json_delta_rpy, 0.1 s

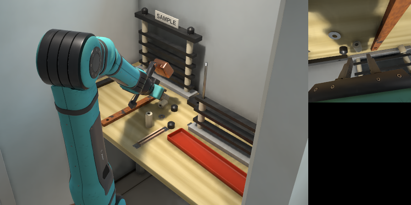R 546 221 60, 73 9 -67, -13 99 0, 41. Camera -393 -704 945, 57 59 -57, 72 -69 0

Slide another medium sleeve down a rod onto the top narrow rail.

{"arm": {"position": {"x": 0.7, "y": -0.2, "z": -2.1}, "rotation": {"roll": 0.0, "pitch": 0.0, "yaw": 0.3}}}
